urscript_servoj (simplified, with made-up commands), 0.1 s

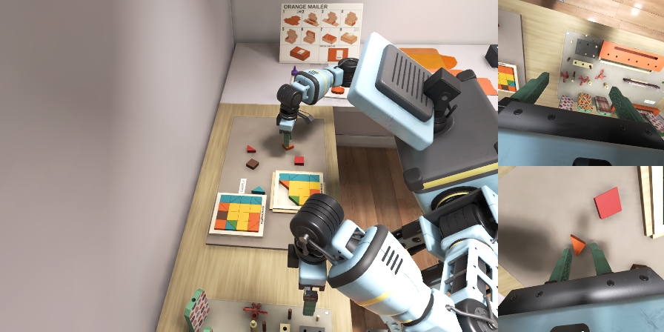R joints 108 56 -77 104 84 -95 58, 509 -306 864, 0 0 -100, 19 98 0, 36. L joints 161 66 -100 93 108 -116 30, 451 435 1124, 0 0 -100, 0 100 0, 110. Torso joints 358. Base. Camera 502 810 1831, 11 -70 -70, -99 -11 -4
right: servoj([1.8874, 0.9802, -1.3357, 1.8234, 1.4721, -1.6506, 1.0184])
right: rq_move(172)
left: servoj([2.8027, 1.1537, -1.7394, 1.6190, 1.8904, -2.0241, 0.5166])
left: rq_move(0)
set_torso([0.358])
set_base([0.000, 0.000, 0.0000])

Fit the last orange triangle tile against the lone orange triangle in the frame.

right: servoj([1.8855, 0.9794, -1.3366, 1.8240, 1.4693, -1.6500, 1.0207])
